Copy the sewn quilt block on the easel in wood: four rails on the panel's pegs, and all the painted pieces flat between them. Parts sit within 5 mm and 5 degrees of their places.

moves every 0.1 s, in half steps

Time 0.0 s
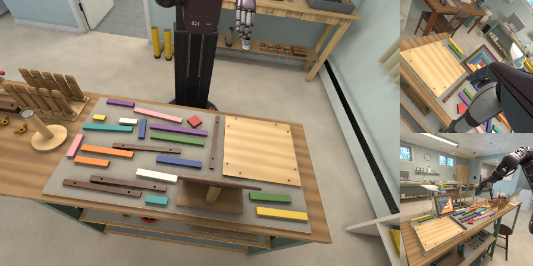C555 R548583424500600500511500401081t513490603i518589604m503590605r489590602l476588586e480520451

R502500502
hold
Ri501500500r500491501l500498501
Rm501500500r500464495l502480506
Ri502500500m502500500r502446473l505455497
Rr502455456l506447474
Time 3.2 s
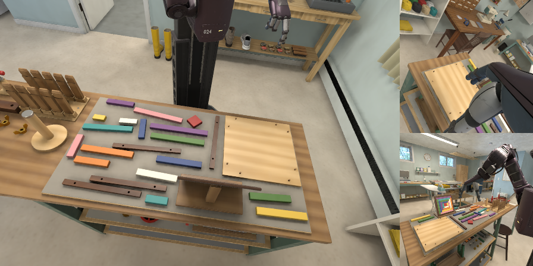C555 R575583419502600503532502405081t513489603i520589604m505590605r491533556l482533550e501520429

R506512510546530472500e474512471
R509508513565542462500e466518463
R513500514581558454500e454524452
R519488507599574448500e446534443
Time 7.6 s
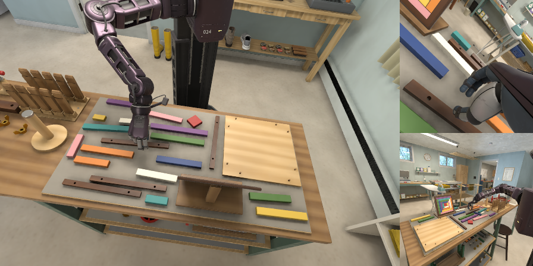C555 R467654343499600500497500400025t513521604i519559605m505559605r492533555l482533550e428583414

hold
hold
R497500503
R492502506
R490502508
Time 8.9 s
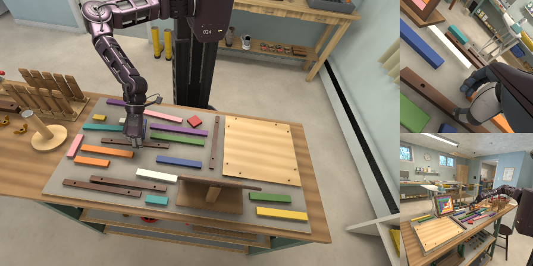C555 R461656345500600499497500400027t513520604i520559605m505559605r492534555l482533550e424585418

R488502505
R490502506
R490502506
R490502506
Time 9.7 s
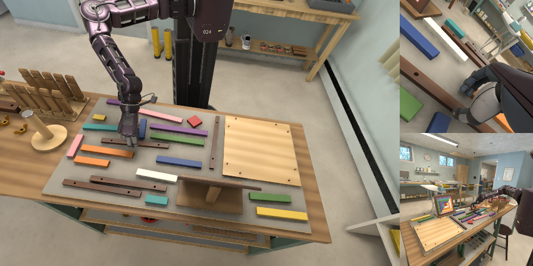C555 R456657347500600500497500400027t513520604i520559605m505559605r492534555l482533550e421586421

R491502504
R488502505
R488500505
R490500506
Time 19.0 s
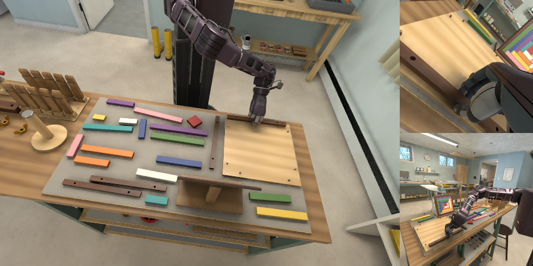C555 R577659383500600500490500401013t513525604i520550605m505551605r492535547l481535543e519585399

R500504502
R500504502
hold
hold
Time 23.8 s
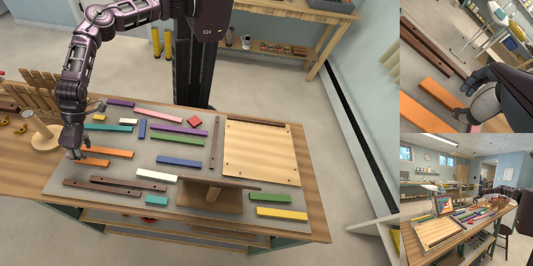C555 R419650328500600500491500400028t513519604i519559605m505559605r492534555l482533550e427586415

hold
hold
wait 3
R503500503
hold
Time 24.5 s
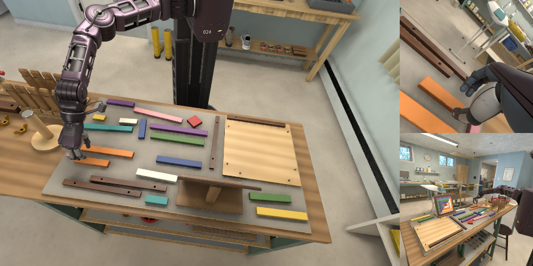C555 R419651328500600500491500400028t513519604i519559605m505559605r492534555l482533550e427586415

hold
hold
B504499500
B515498500
B531496500
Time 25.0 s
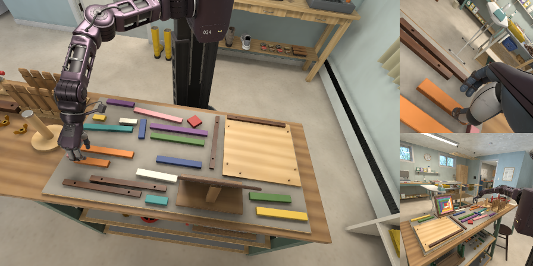C555 R420650326500600499491499400028t513519604i519559605m505559605r492534555l482533550e427586413

B544494499
B548493499
B540494499
B526496500
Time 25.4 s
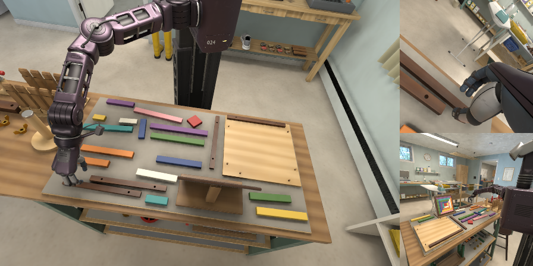C555 R423652306500600500491500400028t513519604i519559605m505559605r492534555l482533550e430586396

hold
hold
hold
hold
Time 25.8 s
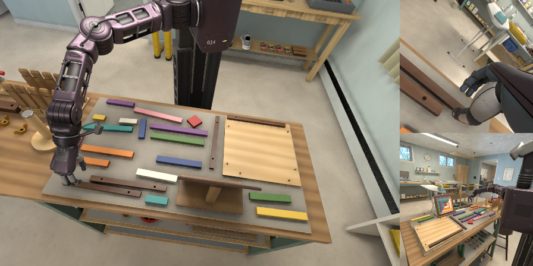C555 R423650307500600499490499400028t513519604i519559605m505559605r492534555l482533550e430586394

hold
hold
hold
hold
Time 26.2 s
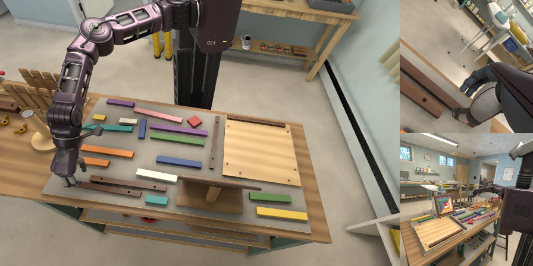C555 R423651306500600500491500400028t513519604i519559605m505559605r492534555l482533550e431586393

R519494498494500501500
R538492495487502503500
R558490491479502503500
R564492491477502503500
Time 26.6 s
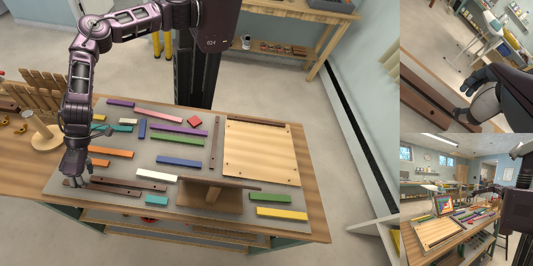C555 R431649304498599490490490401028t513519604i519559605m505559605r492534555l482533550e430585395

R566496491477500503500
R566500489477500503500
R569502488475500502500
R573504487473502502500
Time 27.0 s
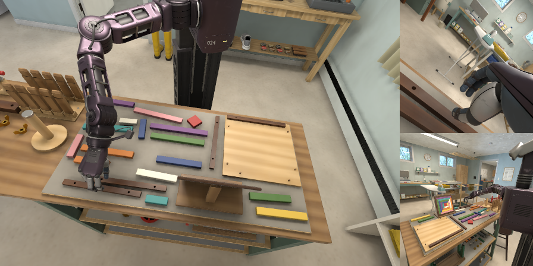C555 R444650302496597474490474404028t513519604i519559605m505559605r492534555l482533550e429586395

R582504483471502501500
R591506481473502502500
R598508479481502502500
R596510478
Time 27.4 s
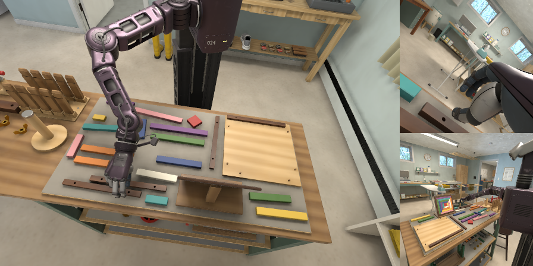C555 R462651297495592460489460409028t513519604i519559605m505559605r492534555l482533550e434591390

R578512482
R557512487
R530508495
hold
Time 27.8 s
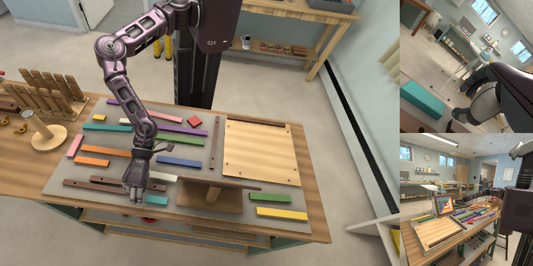C555 R471653295495591460489460409028t513519604i519559605m505559605r492534555l482533550e441594384

hold
hold
hold
R500508498
R499518496
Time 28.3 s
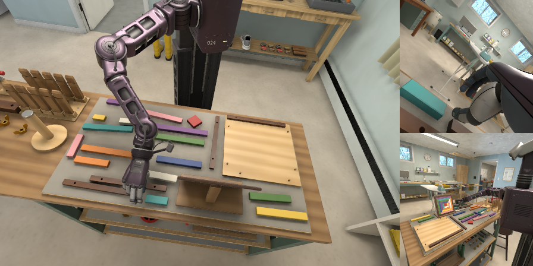C555 R471655294495591460489460409028t513519604i519559605m505559605r492534555l482533550e442594384

R499528496
R500528500498500500500
R501524502
R499516504
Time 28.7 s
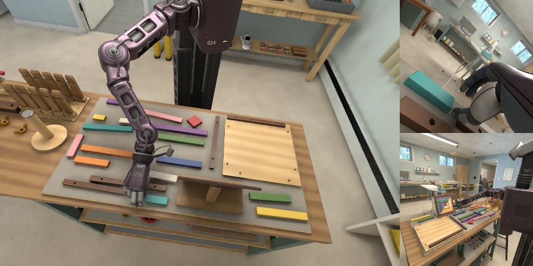C555 R471660294495591459489459409028t513519604i519559605m505559605r492534555l482533550e443598384

R491506504
R478500505
R461498507
R449498508
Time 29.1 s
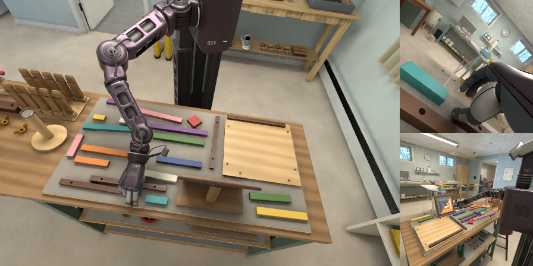C555 R466661294495591459489459409028t513519604i519559605m505559605r492534555l482533550e442598385

R444498509
R446498510
R455498508
R466498506
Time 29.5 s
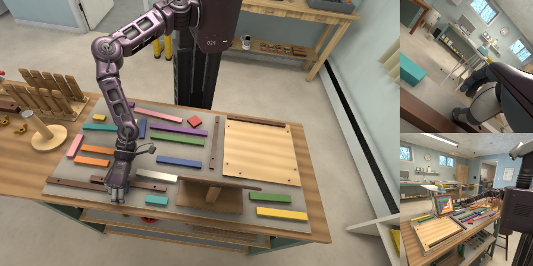C555 R456660296495591459489459410028t513519604i519559605m505559605r492534555l482533550e437597389

R483498504
hold
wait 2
R504496501
R506490499
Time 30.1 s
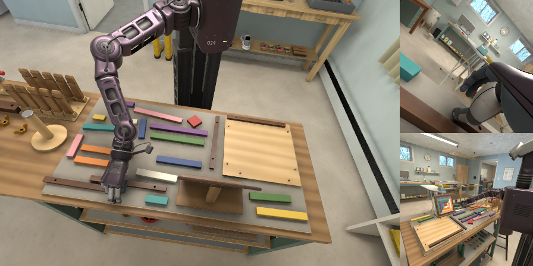C555 R454660296495591459489459410028t513519604i519559605m505559605r492534555l482533550e436597390

R508478502e499484498
R503468503
R501458502
R498458501502500500500
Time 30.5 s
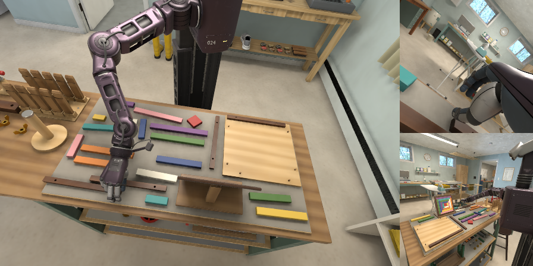C555 R455655296495591459489459410028t513519604i519559605m505559605r492534555l482533550e435594390

R485468504508500500500
R469484507517500498500
R454494509525500498500
R446498511530500497500
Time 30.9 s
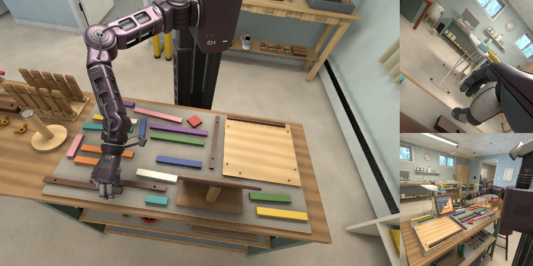C555 R450651297496595469488468406028t513519604i519559605m505559605r492534555l482533550e433589391

R443498513530500497500
R446500511528500496500
R446502511530500497500
R446504511528500496500
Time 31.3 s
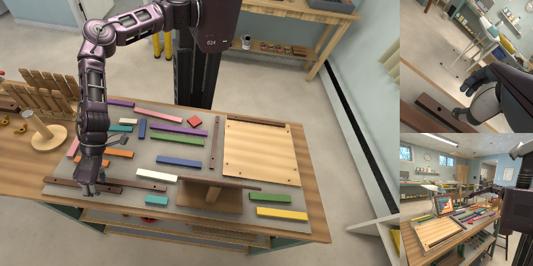C555 R438652300498599488488488402028t513519604i519559605m505559605r492534555l482533550e434586390

R438504516521498497500
R429508522515498497500
R431510522
R446510518
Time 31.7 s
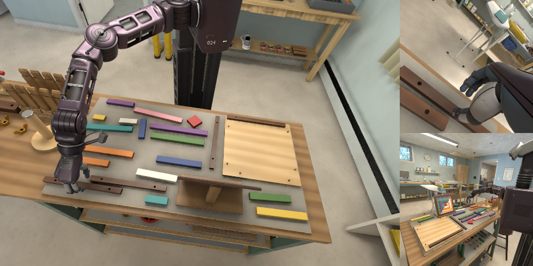C555 R425654303500600499488499401028t513519604i519559605m505559605r492534555l482533550e435589390

R471506509
hold
hold
hold
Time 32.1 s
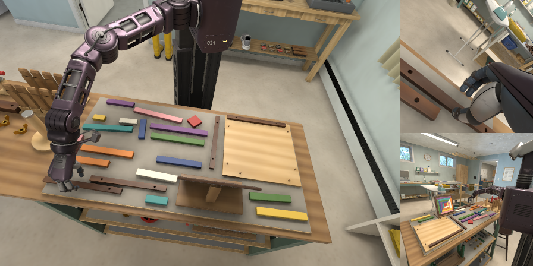C555 R421655304500600499488499401028t513519604i519559605m505559605r492534555l482533550e434590390

hold
R503514503
R503530503502500500500
R503536503
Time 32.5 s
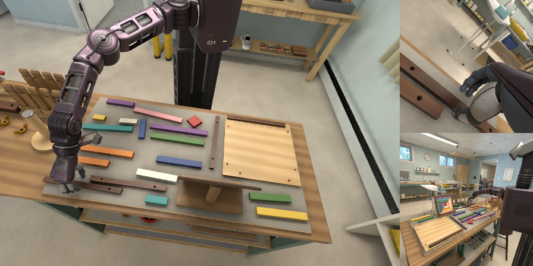C555 R421658304500600500488500401028t513519604i519559605m505559605r492534555l482533550e435592389

R503532503
R503522503
R501512502
hold
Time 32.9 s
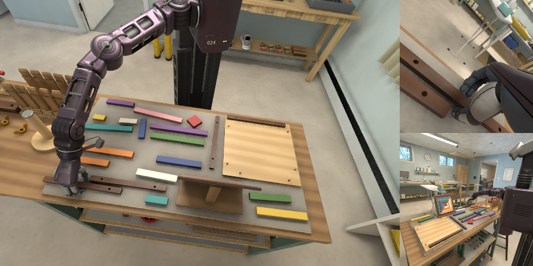C555 R421663304500600500488500401028t513519604i519559605m505559605r492534555l482533550e438595388

hold
hold
Rt500505500i500496500m500495500
hold
Ri500495500m500495500
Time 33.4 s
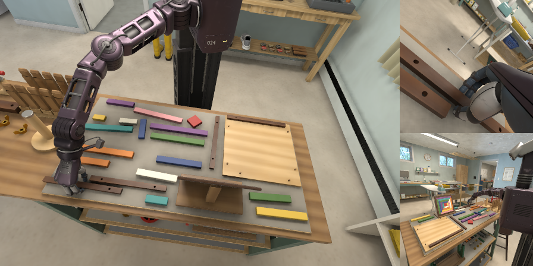C555 R421663304500600500488500401020t513523604i519556605m505555605r492534555l482533550e438596388

Rt499504500i500495500m500495500
Rt499504500i500495500m500495500
Rt500504500i500495500m500495500
Rt500503499i500499499m500499499
